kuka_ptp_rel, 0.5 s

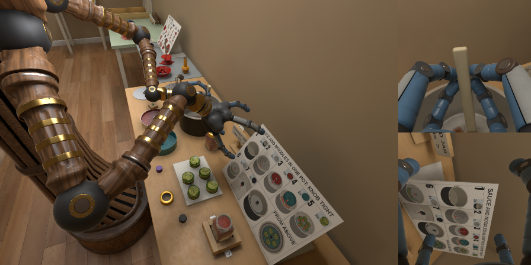R joints 85 56 -102 130 14 -76 98, 680 -402 256, 74 -19 -64, 32 -74 59, 187, tips 0 -104 179, 103 0 179, 0 103 179, -103 0 179. L joints 29 62 -126 110 -40 -83 -123, 684 -63 216, 96 -26 -6, -17 -77 62, 21, tips 0 22 176, 20 -7 174, 4 -20 174, -18 7 173. Torso joints 447. Base. Camera 309 -892 804, 27 67 -69, 94 -35 3

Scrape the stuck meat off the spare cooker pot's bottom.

R: PTP_REL {A1 0.02, A2 -0.01, A3 -0.04, A4 0.24, A5 -0.10, A6 -0.19, A7 0.06}
R: GRIP(187.4)
L: PTP_REL {A1 0.85, A2 0.59, A3 0.08, A4 -0.37, A5 0.05, A6 1.27, A7 0.58}
L: GRIP(6.5)
